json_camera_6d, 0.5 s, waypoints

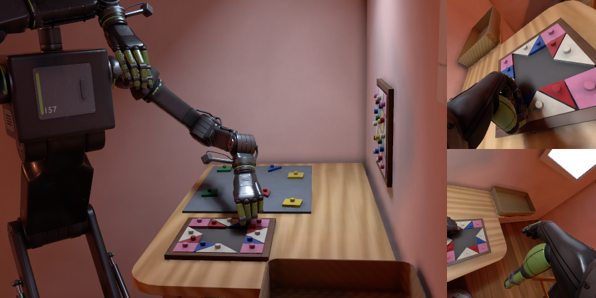R -206 -157 1225, 5 97 23, 56 16 -81, 96, tips 15 -12 123, 21 106 124, 4 106 125, -13 107 122, -28 104 102. L 53 204 1396, 6 97 23, -4 -23 97, 3, tips 18 -33 107, 18 -58 108, 6 -44 68, -10 -42 60, -21 -40 55. Base. Camera 1311, -6 -97 -23
{"right": {"position": [-0.206, -0.157, 1.225], "rotation": [0.826, -0.172, 0.537, 0.561, 0.158, -0.813], "gripper": 0.096, "thumb": [0.015, -0.012, 0.123], "index": [0.021, 0.106, 0.124], "middle": [0.004, 0.106, 0.125], "ring": [-0.013, 0.107, 0.122], "little": [-0.028, 0.104, 0.102]}, "left": {"position": [0.053, 0.204, 1.396], "rotation": [-0.997, 0.068, -0.025, -0.040, -0.233, 0.972], "gripper": 0.003, "thumb": [0.018, -0.033, 0.107], "index": [0.018, -0.058, 0.108], "middle": [0.006, -0.044, 0.068], "ring": [-0.010, -0.042, 0.060], "little": [-0.021, -0.040, 0.055]}, "base": [0.000, 0.000, 0.000]}

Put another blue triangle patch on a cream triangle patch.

{"right": {"position": [-0.205, -0.157, 1.225], "rotation": [0.826, -0.172, 0.536, 0.561, 0.157, -0.813], "gripper": 0.096, "thumb": [0.015, -0.012, 0.123], "index": [0.021, 0.106, 0.124], "middle": [0.004, 0.106, 0.125], "ring": [-0.013, 0.107, 0.122], "little": [-0.028, 0.104, 0.102]}, "left": {"position": [0.053, 0.205, 1.396], "rotation": [-0.997, 0.067, -0.026, -0.041, -0.234, 0.971], "gripper": 0.008, "thumb": [0.018, -0.028, 0.108], "index": [0.018, -0.062, 0.108], "middle": [0.006, -0.044, 0.068], "ring": [-0.010, -0.042, 0.060], "little": [-0.021, -0.040, 0.054]}, "base": [0.000, 0.000, 0.000]}
